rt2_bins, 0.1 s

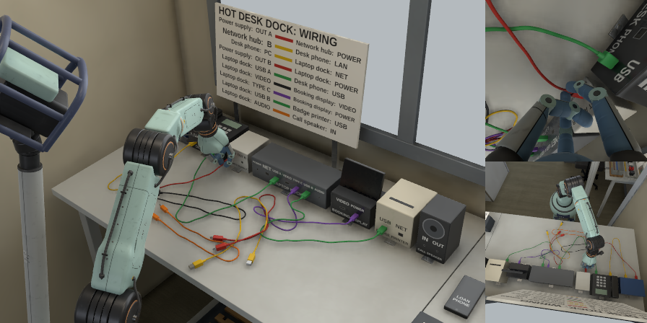R 617 236 43, 28 0 -96, 96 0 28, 16, tips 0 29 102, 8 3 147, -10 4 147. Base. Camera -495 -911 1179, 59 56 -58, 65 -75 -7

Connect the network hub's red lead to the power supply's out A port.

0 130 128 128 128 128 128 228 128 128 128 128 128 128 128 128 128 128 128 128
